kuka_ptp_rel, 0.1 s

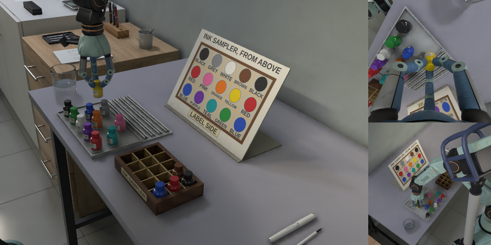R joints -43 37 104 -10 33 7, 339 345 849, 0 0 -100, 71 70 0, 15, tips 0 -14 146, 14 7 146, -14 8 146. Torso joints 274. Base. Camera 479 -731 1343, 10 86 -51, 100 -9 4

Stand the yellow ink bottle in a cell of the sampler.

PTP_REL {A1 1.96, A2 -1.35, A3 0.94, A4 0.38, A5 0.21, A6 -2.29}
GRIP(0.1)
